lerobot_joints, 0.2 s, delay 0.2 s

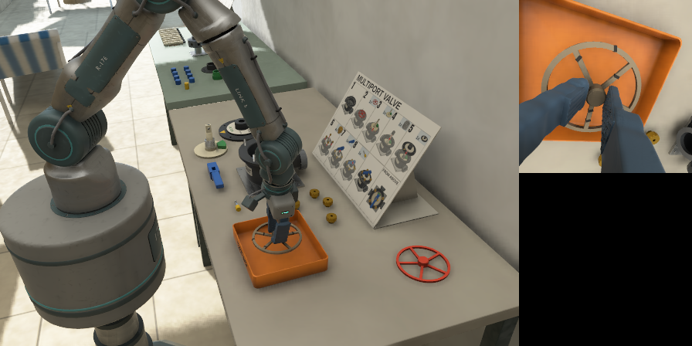R joints 20 36 120 22 30 -44, 458 -109 66, -2 20 -98, -8 98 21, 22. Torso joints 259. Base. Camera 311 -936 749, 12 84 -53, 98 -17 -5
{"j1.pos": 20.3, "j2.pos": 36.5, "j3.pos": 120.2, "j4.pos": 21.8, "j5.pos": 30.1, "j6.pos": -44.5, "grip.pos": 24, "t1.pos": 259.1, "forward.pos": 0.0, "left.pos": 0.0, "turn_left.pos": 0.0}

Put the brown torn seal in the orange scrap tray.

{"j1.pos": 20.3, "j2.pos": 41.0, "j3.pos": 119.7, "j4.pos": 24.8, "j5.pos": 26.3, "j6.pos": -48.0, "grip.pos": 17, "t1.pos": 259.1, "forward.pos": 0.1, "left.pos": 0.0, "turn_left.pos": 0.0}
